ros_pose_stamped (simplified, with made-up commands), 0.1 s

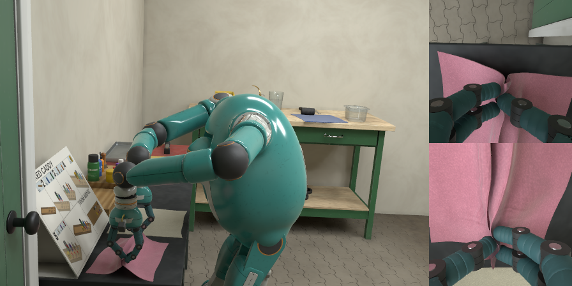R 373 207 852, 1 -1 -100, 98 -18 1, 0, tips 0 -13 143, 12 1 144, -12 1 145. L 402 395 852, 0 0 -100, 99 -17 0, 0, tips 0 6 143, 12 -8 145, -12 -7 145. Base. Camera 379 1645 1461, -16 -96 -22, -99 15 5
right_pose: {position: {x: 0.3726, y: 0.2069, z: 0.8516}, orientation: {x: 0.768, y: 0.640, z: -0.001, w: 0.005}}
right_gripper: {position: 0.0000}
right_thumb: {thumb_x: 0.0000, thumb_y: -0.0125, thumb_z: 0.1433}
right_index: {index_x: 0.0115, index_y: 0.0010, index_z: 0.1443}
right_middle: {middle_x: -0.0115, middle_y: 0.0009, middle_z: 0.1451}
left_pose: {position: {x: 0.4025, y: 0.3951, z: 0.8518}, orientation: {x: 0.766, y: 0.643, z: -0.002, w: 0.000}}
left_gripper: {position: 0.0000}
left_thumb: {thumb_x: 0.0000, thumb_y: 0.0056, thumb_z: 0.1426}
left_index: {index_x: 0.0115, index_y: -0.0078, index_z: 0.1447}
left_middle: {middle_x: -0.0115, middle_y: -0.0074, middle_z: 0.1453}
base: {forward: 0.0000, left: 0.0000, turn_left: 0.000}

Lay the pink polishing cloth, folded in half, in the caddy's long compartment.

right_pose: {position: {x: 0.3725, y: 0.2069, z: 0.8557}, orientation: {x: 0.768, y: 0.640, z: -0.005, w: 0.004}}
right_thumb: {thumb_x: 0.0000, thumb_y: -0.0085, thumb_z: 0.1418}
right_index: {index_x: 0.0115, index_y: -0.0028, index_z: 0.1431}
right_middle: {middle_x: -0.0115, middle_y: -0.0039, middle_z: 0.1430}
left_pose: {position: {x: 0.4025, y: 0.3950, z: 0.8558}, orientation: {x: 0.766, y: 0.643, z: -0.003, w: 0.000}}
left_thumb: {thumb_x: 0.0000, thumb_y: 0.0015, thumb_z: 0.1415}
left_index: {index_x: 0.0115, index_y: -0.0049, index_z: 0.1437}
left_middle: {middle_x: -0.0115, middle_y: -0.0037, middle_z: 0.1440}
base: {forward: 0.0001, left: 0.0001, turn_left: 0.000}
